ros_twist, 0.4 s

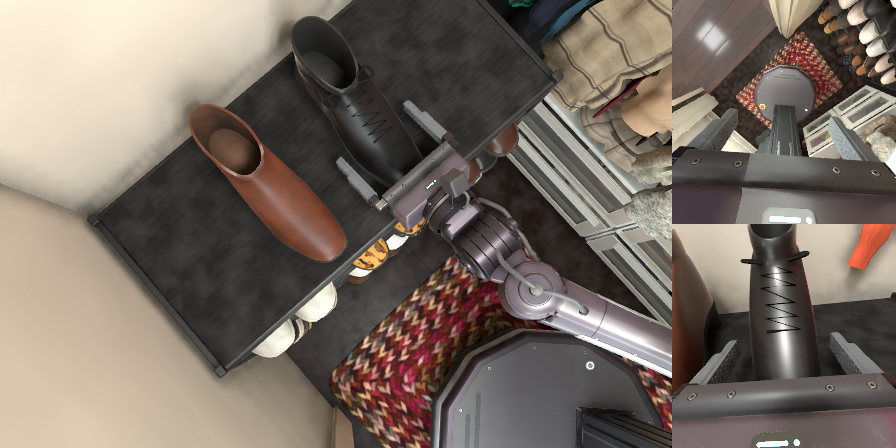R 471 -511 980, 68 -68 -26, -71 -70 -1, 110. L 295 34 1170, 0 0 -100, 0 -100 0, 110. Camera 508 -280 1912, 1 -12 -99, -100 -7 -1

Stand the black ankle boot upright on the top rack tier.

right_twist: {linear: {x: -0.110, y: 0.087, z: 0.115}, angular: {x: 0.00, y: 0.00, z: 0.00}}
right_gripper: {position: 0.110}
left_twist: {linear: {x: -0.001, y: 0.001, z: 0.000}, angular: {x: 0.00, y: 0.00, z: 0.00}}
left_gripper: {position: 0.110}
